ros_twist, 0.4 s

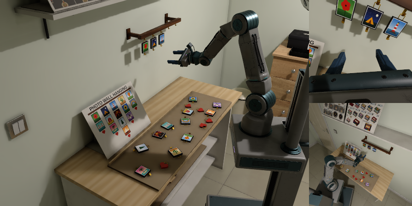R 525 -374 408, 89 -43 -18, -33 -85 41, 71. Base. Camera 388 1290 1061, 13 -85 -50, -99 -14 -1

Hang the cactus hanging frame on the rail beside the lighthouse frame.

twist: {linear: {x: -0.048, y: 0.238, z: -0.163}, angular: {x: -0.88, y: 1.08, z: 0.43}}
gripper: {position: 0.071}
cmd_vel: {linear: {x: 0.000, y: 0.000}, angular: {z: 0.000}}
